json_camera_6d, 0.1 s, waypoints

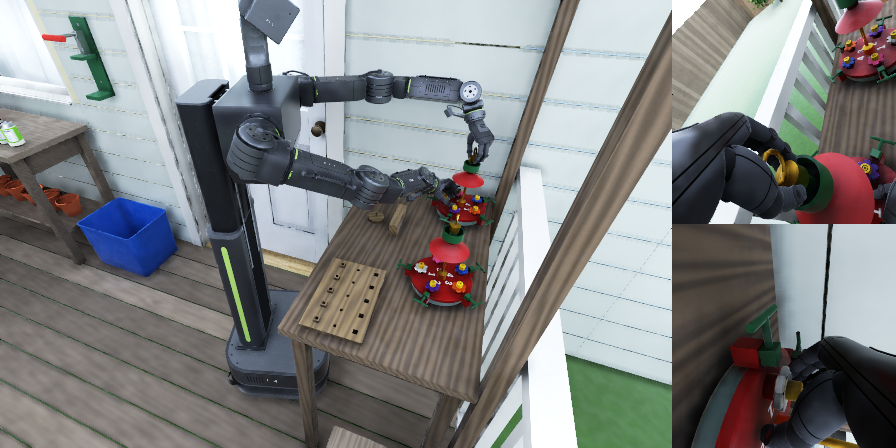R 415 -85 1270, 69 66 30, 30 -64 71, 44, tips 9 13 104, 14 69 105, 3 69 105, -10 70 102, -23 71 92. L 451 -217 1142, 1 78 62, -38 -57 72, 18, tips 14 -24 104, 20 -55 105, 5 -54 105, -8 -34 48, -18 -34 43. Base. Camera 774, 0 -78 -62
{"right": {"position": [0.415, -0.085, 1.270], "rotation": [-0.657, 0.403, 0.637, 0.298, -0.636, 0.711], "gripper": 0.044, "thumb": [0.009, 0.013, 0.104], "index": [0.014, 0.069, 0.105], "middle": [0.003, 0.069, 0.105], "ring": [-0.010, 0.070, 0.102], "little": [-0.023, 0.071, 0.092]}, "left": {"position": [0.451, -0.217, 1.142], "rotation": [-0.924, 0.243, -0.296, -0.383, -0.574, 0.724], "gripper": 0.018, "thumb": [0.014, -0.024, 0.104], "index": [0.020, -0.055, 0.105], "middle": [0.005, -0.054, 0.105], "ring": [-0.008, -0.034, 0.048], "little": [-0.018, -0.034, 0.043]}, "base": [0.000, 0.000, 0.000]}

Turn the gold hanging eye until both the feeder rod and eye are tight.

{"right": {"position": [0.415, -0.078, 1.273], "rotation": [-0.663, 0.401, 0.632, 0.304, -0.627, 0.717], "gripper": 0.046, "thumb": [0.013, 0.011, 0.104], "index": [0.017, 0.069, 0.105], "middle": [0.003, 0.069, 0.105], "ring": [-0.010, 0.070, 0.102], "little": [-0.023, 0.072, 0.091]}, "left": {"position": [0.452, -0.216, 1.144], "rotation": [-0.926, 0.237, -0.294, -0.378, -0.577, 0.724], "gripper": 0.004, "thumb": [0.014, -0.037, 0.100], "index": [0.019, -0.046, 0.103], "middle": [0.005, -0.049, 0.103], "ring": [-0.008, -0.033, 0.049], "little": [-0.018, -0.034, 0.043]}, "base": [0.000, 0.000, -0.001]}
